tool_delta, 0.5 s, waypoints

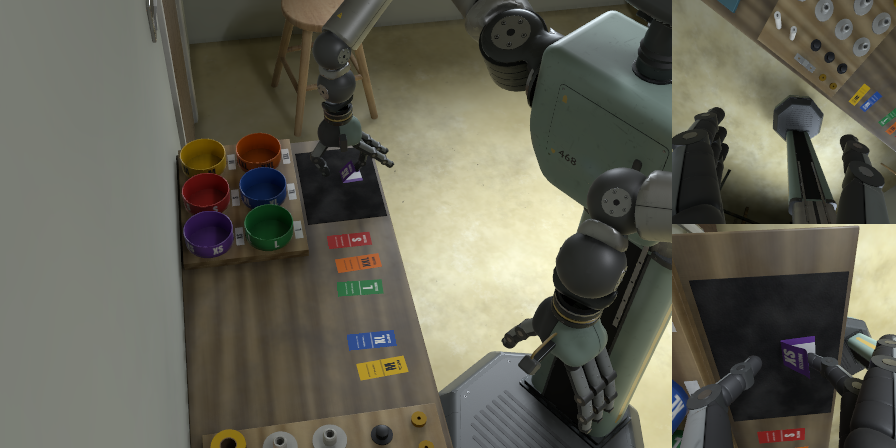R 15 1319 1359, 5 100 1, 98 -5 18, 49, tips 0 -35 145, 23 101 131, 0 31 147, -23 103 129. L 291 989 623, 0 100 0, -65 0 76, 126, tips 0 76 145, 23 -74 147, 0 -74 147, -23 -74 147. Base. Camera 2172, 0 74 67, 100 0 0

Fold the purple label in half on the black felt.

R501531511497500497485t500509499i500502498m500491499r500499501 L500500500500500500500 B500500500
